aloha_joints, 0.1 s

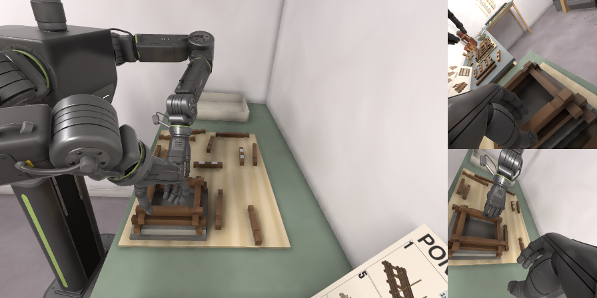R joints 126 86 -122 116 114 -62 -35, 424 -311 241, 0 0 -100, 50 86 0, 28, tips 12 19 105, 17 60 106, 3 60 105, -11 60 103, -23 62 91. L joints 96 21 -115 116 73 -37 21, 372 -57 105, -1 10 -100, -14 99 10, 28, tips 13 -19 105, 18 -59 106, 3 -59 105, -10 -59 102, -23 -57 92. Torso joints 776. Base. Camera 557 -619 556, -7 85 -52, 99 13 8
[1.677, 0.363, -2.000, 2.031, 1.274, -0.650, 0.364, 0.34, 0.013, -0.019, 0.105, 0.018, -0.059, 0.106, 0.003, -0.059, 0.105, -0.010, -0.059, 0.102, -0.023, -0.057, 0.092, 2.206, 1.506, -2.123, 2.021, 1.996, -1.080, -0.617, 0.35, 0.012, 0.019, 0.105, 0.017, 0.060, 0.106, 0.003, 0.060, 0.105, -0.011, 0.060, 0.103, -0.023, 0.062, 0.091, 0.776, 0.000, 0.000, 0.000]

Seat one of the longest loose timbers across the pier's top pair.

[1.732, 0.378, -1.962, 2.055, 1.360, -0.680, 0.336, 0.36, 0.013, -0.019, 0.105, 0.018, -0.060, 0.106, 0.003, -0.060, 0.106, -0.010, -0.060, 0.102, -0.023, -0.061, 0.092, 2.206, 1.505, -2.123, 2.021, 1.996, -1.080, -0.617, 0.35, 0.013, 0.018, 0.105, 0.017, 0.060, 0.105, 0.003, 0.060, 0.105, -0.011, 0.061, 0.103, -0.023, 0.062, 0.091, 0.776, 0.000, 0.000, 0.000]
